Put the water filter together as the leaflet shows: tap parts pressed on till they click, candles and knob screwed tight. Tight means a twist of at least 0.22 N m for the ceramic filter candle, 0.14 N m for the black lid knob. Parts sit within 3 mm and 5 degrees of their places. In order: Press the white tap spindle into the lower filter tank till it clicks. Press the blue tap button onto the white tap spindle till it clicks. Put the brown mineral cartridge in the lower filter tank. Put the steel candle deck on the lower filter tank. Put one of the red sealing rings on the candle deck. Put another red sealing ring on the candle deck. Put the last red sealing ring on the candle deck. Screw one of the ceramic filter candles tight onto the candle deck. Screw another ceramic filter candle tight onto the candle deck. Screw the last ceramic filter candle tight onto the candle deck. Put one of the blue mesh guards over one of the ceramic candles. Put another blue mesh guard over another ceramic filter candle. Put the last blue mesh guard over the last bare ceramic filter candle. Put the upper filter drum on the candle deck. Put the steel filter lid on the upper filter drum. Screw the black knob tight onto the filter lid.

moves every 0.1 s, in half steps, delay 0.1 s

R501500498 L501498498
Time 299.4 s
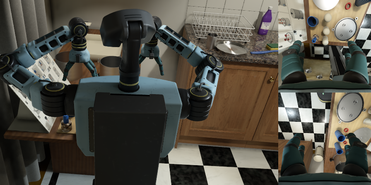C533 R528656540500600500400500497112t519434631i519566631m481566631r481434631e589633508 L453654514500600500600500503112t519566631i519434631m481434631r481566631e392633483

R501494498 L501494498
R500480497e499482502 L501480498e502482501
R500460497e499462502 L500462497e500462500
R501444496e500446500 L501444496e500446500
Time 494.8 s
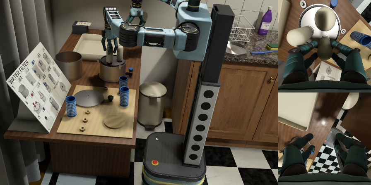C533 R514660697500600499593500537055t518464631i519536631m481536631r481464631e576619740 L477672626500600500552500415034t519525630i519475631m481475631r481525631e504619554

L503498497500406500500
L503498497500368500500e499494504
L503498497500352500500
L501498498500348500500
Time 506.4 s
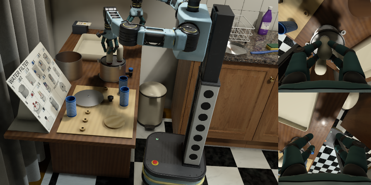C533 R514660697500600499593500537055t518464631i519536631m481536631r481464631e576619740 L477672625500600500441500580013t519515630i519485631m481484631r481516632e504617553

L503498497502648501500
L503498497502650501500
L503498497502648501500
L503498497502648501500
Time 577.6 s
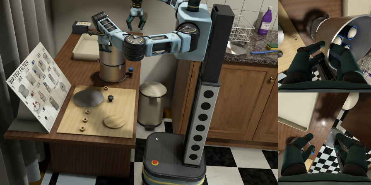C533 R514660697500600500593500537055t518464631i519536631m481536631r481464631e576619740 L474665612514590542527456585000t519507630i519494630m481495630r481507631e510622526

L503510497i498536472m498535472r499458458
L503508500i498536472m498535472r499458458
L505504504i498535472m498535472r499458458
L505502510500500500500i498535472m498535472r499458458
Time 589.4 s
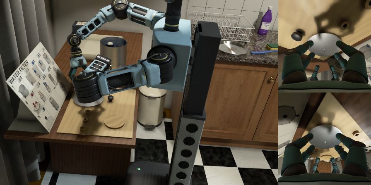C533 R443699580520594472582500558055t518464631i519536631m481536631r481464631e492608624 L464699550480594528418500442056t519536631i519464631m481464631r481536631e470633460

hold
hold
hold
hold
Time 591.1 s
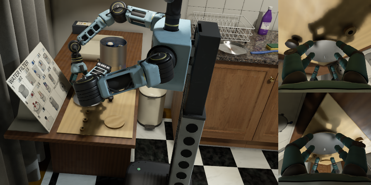C533 R443709580520594472582500558055t518464631i519536631m481536631r481464631e490615624 L464709551480594528418500442056t519536631i519464631m481464631r481536631e471638461

R507524495e499528502 L499524504
R509512489e499516502 L495512509
R512504486e500512503 L494502513
R512500486e502510504 L491502514e498504512
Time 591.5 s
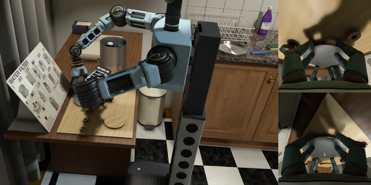C533 R444713580520594472582500558055t518464631i519536631m481536631r481464631e490620624 L464713551480594528418500442056t519536631i519465631m481464631r481536631e471640462

R509500489e502510504 L492502512i500499500e498502512
hold
hold
R505500497
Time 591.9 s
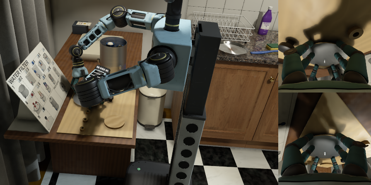C533 R445713578519594473582500558056t518464631i519536631m481536631r481464631e491621625 L463713552480594527418500442056t519536631i519464631m481464631r481536631e471640464

hold
Lt499499501
R505500497495500496500 L499500504505502504500
R504498498489500491500 L500500503512502508500t498499501
R501498498483500486500 L502500501518502513500
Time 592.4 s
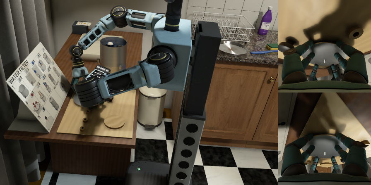C533 R445713578520594472582500558056t519464631i519536631m481536631r481464631e491621625 L463713552480594528418499442056t519536631i519464631m481464631r481536631e471640464

R501498498479500485500 L500500500522500514500
R501498498479500485500 L501500498523500517500
R503498500479500485500 L501498498523502517500
R503496500479500485500i500498500 L503498500523502517500t499499500
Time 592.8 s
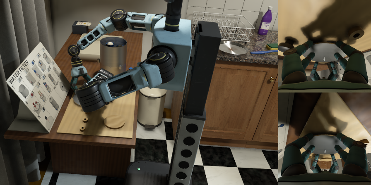C533 R444713579527588462582500557057t519464631i519538631m481536631r481464631e491626626 L463713552472588538419499442057t518536632i519463631m481464631r481536631e473642459

R503494500477500483500i500497500 L503496500523502517500
R503494500477498483500i500497500 L503496500524502515500i500501501
R503494500477498483500i500497501 L503494500523502517500
R503494497482500487500 L503494500518502513500t500498499
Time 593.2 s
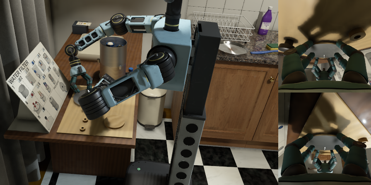C533 R444712579534581452582500558058t519464631i519538631m481536631r481464631e491631624 L463712552466581548418500442057t518537631i519463631m481464631r481536631e476645453

R505496497488500492500i500496500
Ri500496500 L502496501506500505500
Li500502500
Rt500501500i500496500
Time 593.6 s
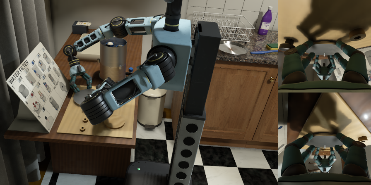C533 R444711580537576447582500558058t519463631i519537631m481536631r481464631e491635622 L463712551463576553418500442057t519536631i519463632m481464631r481536631e479647449

R505498494498500499500
Ri500495500
Lt499498501i500503500
R504494495 L499492504i500503499
R505476497 L499474504
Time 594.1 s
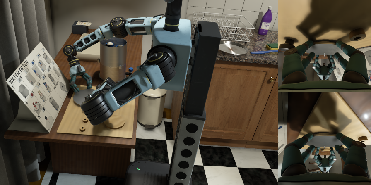C533 R444711580538576447582500558058t519463631i519537631m481536631r481464631e491635621 L463712551462576553418500442057t519536631i519463632m481464631r481536631e479648449

R505452497t500502500 L499450504
R507428498 L500428506502502501500t500497500
R508412499498502499500i500495499 L502414507
R510406503 L502406510502504501500i500503500
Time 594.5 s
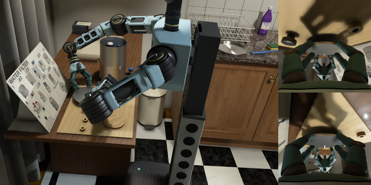C533 R444706580537576447582500558057t519463631i519537631m481536631r481464631e491631624 L463706551462576553419500442057t518537631i519464631m481464631r481536631e479645448

R512404508498504499500 L502402513502506501500e482452503
R512404513498504499500t499503500e517444535 L503404518e478448508
R516404519498506499500i500495500e523444538 L505404522502508501500
R519406524498508499500e529444540 L506406526502510501500
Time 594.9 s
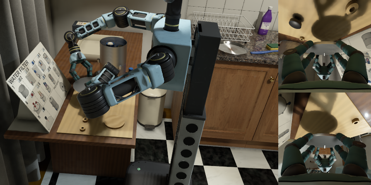C533 R445691581536576446583500556057t519463631i519536631m481536631r481464631e494622632 L464691553463576554417500444057t519537631i519464631m481464631r481536631e476638448

R524408528497508497500 L508406531502512501500t499497499
R527410536497510497500i500494500 L509408536500514500500
R529410543497512497500 L511410543500516500500t499497499
R536410554498516499500 L511410552502518501500
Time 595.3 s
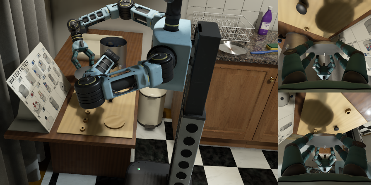C533 R447676587533576444586500551057t519463631i519537631m481536631r481464631e500613639 L465676557466576556414500448057t519536631i519464631m481464631r481536631e473631451

R541410566498520499500 L515410563502522501500e476454550
R549414578498524499500 L516414571502526501500t500497500e476454556
R554422585498526499500t499503500 L519420579502528501500t500497501e477458567
R557432593497528497500 L520430588502530501500
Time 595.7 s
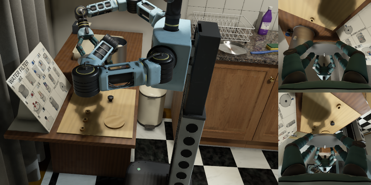C533 R453661597527576441591500541057t519463631i519537631m481536631r481464631e512607649 L467662566473576559409500458057t518536630i519464631m481464631r481536631e469623458

R562442597497530497500 L522440592503532500500i500504500
R564450601497532497500t500504500 L521448596503534500500
R565458602498532499500 L521454599503536500500
R565462602498534499500i500493499 L521460602503536500500t499497500
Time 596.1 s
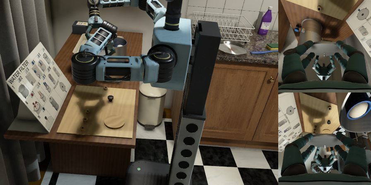C533 R462651614516576437597500525057t518464631i519537631m481536631r481464631e529606659 L470652580483576562403500474056t519536631i519463631m481464631r481536631e466618471

R567466604498534499500i500493499 L521464605504536501500
R568470602498534499500i500493499 L523468606504536501500
R567474601498534499500i500493500 L523472609504536501500
R565482594498532499500 L521480605503534500500
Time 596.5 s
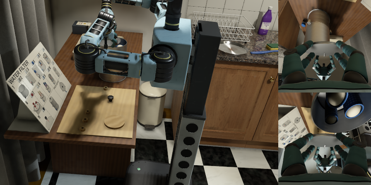C533 R472646632503576435600501505056t519464631i519536631m481536631r481464631e547612664 L474646597496576564400500494056t519536631i519464631m481464631r481536631e466617487

R560492587500528497500 L521490596503532500500
R548510567500522497500e549540497 L518506578504526501500
R537522547498516499500e535534496 L515520557504520501500e516514558
R522520524500510500500e519526496 L511520533
